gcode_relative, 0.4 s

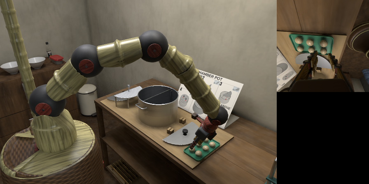R 673 -103 87, 3 45 -89, -94 -28 -17, 41. Base. Camera 51 -800 860, 36 81 -46, 91 -42 -3

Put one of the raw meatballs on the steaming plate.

G91 G1 X-2.0 Y11.4 Z-25.0 A-0.3 B-0.3 C0.0 S41.0
